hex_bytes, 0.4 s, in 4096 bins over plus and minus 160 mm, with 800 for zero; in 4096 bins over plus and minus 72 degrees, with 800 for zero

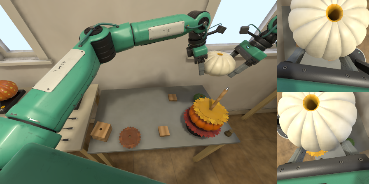R 430 313 454, -41 91 5, 15 1 99, 87. L 300 314 472, 39 92 -5, -13 0 -99, 87. Base. Camera 792, 0 72 69, 100 0 0

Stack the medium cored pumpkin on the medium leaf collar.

7FC7FE7FE80080080037D8047FF80380080080037A7967DF7BC
